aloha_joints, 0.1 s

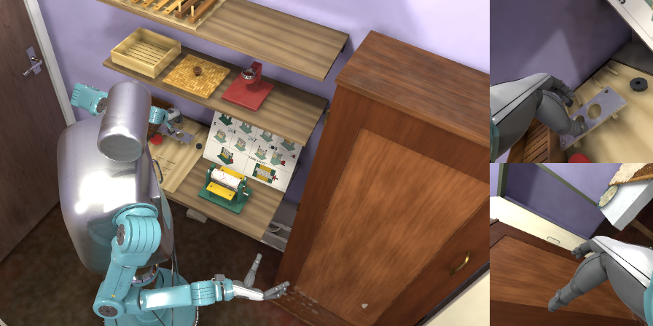R joints -26 3 24 132 40 -24 85, 395 -348 312, 87 48 14, 50 -81 -31, 96, tips 15 -12 123, 21 106 124, 4 106 125. L joints -44 56 12 109 1 -49 85, 279 552 81, 10 10 -99, -69 -71 -14, 60, tips 15 -9 124, 21 -85 125, 4 -84 126. Torso joints 487. Base. Camera 44 -839 1534, 26 58 -77, 95 -31 8
[-0.765, 0.969, 0.205, 1.910, 0.015, -0.863, 1.490, 0.63, 0.015, -0.009, 0.124, 0.021, -0.085, 0.125, 0.004, -0.084, 0.126, -0.460, 0.060, 0.423, 2.309, 0.703, -0.417, 1.481, 1.00, 0.015, -0.012, 0.123, 0.021, 0.106, 0.124, 0.004, 0.106, 0.125, 0.487, 0.000, 0.000, 0.000]

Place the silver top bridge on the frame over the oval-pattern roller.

[-0.709, 1.035, 0.138, 1.837, 0.164, -0.841, 1.447, 0.73, 0.015, -0.004, 0.124, 0.022, -0.090, 0.125, 0.004, -0.090, 0.126, -0.462, 0.061, 0.423, 2.310, 0.705, -0.415, 1.481, 1.00, 0.015, -0.012, 0.123, 0.021, 0.106, 0.124, 0.004, 0.106, 0.125, 0.487, 0.000, 0.000, 0.000]
